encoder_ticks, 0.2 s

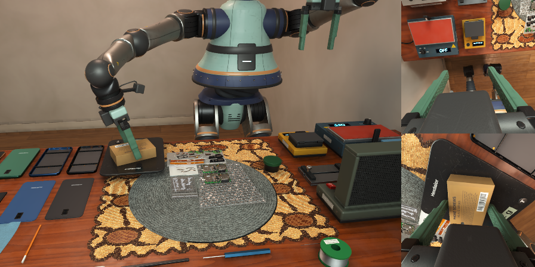R joints 79 42 -83 31 -81 91 -123, 532 -431 796, -9 26 -96, -93 -36 -1, 80. L joints 115 28 -88 86 112 -105 61, 443 121 1057, 0 0 -100, 0 -100 0, 80. Torso joints 263. Camera 1332 -350 1186, -91 13 -40, 14 99 1
2951,2528,1106,2404,1132,3087,650,80,3359,2363,1044,3022,3320,857,2744,80,263

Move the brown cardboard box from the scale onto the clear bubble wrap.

2956,2595,1083,2583,1082,3030,762,80,3359,2363,1044,3022,3320,857,2744,80,263
